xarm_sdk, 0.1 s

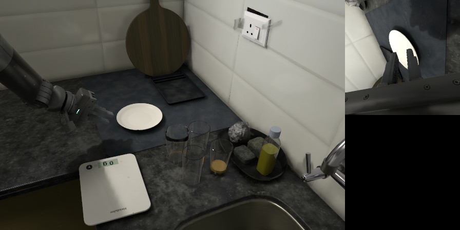R 405 -462 941, 1 -80 -60, 1 60 -80, 18. Camera -364 -365 1488, 75 -32 -58, -38 -92 1
arm.set_servo_cartesian([405.4, -462.4, 941.3, -126.7, 0.6, -179.8])
arm.set_gripper_position(143)

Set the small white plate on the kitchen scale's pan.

arm.set_servo_cartesian([452.2, -463.2, 921.5, -124.0, 0.6, -179.3])
